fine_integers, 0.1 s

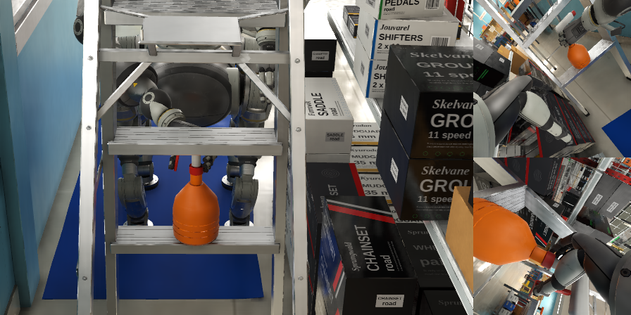R 741 18 539, 94 -6 -34, 6 100 0, 60, tips 13 -5 104, 18 68 106, 3 67 105, -10 68 102, -23 68 92. L 470 188 604, 0 0 -100, -100 0 0, 81, tips 13 10 103, 18 -89 104, 3 -89 105, -11 -90 102, -24 -88 86. Camera 2254 34 1327, -89 5 -45, 4 100 3
74080,1767,53929,650,19202,-387,5985,1291,-476,10414,1768,6800,10573,342,6737,10536,-1038,6769,10222,-2303,6782,9181,47020,18793,60428,22212,-22216,-4,8060,1261,1030,10331,1775,-8899,10427,335,-8948,10526,-1056,-9014,10208,-2367,-8784,8576

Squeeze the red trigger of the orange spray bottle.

74097,2008,53983,650,19202,-386,4318,1293,733,10514,1770,6914,10524,342,6897,10488,-1038,6534,10221,-2304,6749,9185,47020,18799,60436,22211,-22220,-2,8060,1261,1030,10331,1775,-8899,10427,335,-8948,10526,-1056,-9014,10208,-2367,-8784,8576
